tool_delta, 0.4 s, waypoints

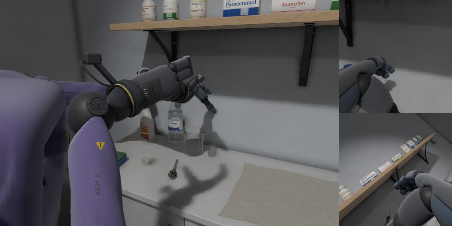R -13 61 516, 9 -6 99, 97 -20 -10, 83, tips 17 -11 104, 26 92 107, 7 92 107. L 137 208 802, 76 63 18, 3 24 -97, 83, tips 17 19 100, 26 -100 102, 7 -100 102. Camera 1237, -1 29 96, 100 2 0

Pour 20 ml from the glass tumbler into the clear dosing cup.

R500500500 L442487506496485481500t501500500i500500500m500500500
